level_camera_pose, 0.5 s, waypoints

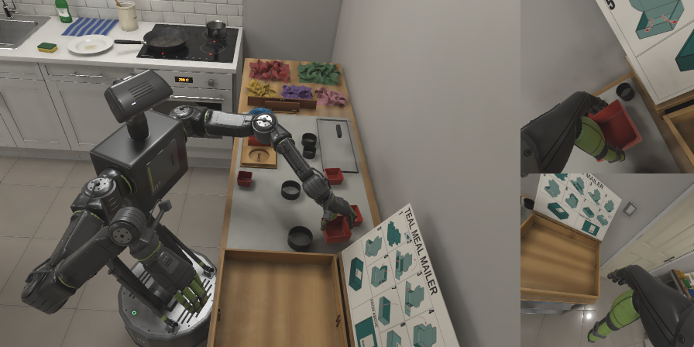R -149 832 465, 0 100 0, 90 0 -43, 96, tips 15 -12 123, 21 106 124, 4 106 125, -13 107 122, -28 104 102. L 319 1045 840, 0 100 0, -99 0 -14, 86, tips 16 3 125, 21 -99 126, 4 -97 125, -13 -97 121, -28 -96 107. Base. Camera 1140, 3 69 72, 100 -5 0
R463708366500600500590500457096t500500500i500500500m500500500r500500500l500500500 L580761460500600500401500486086t500500500i500500500m500500500r500500500l500500500 B500500500

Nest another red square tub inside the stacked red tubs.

L562750498501600499400501491071t497488501i499503501m501507500r500504501
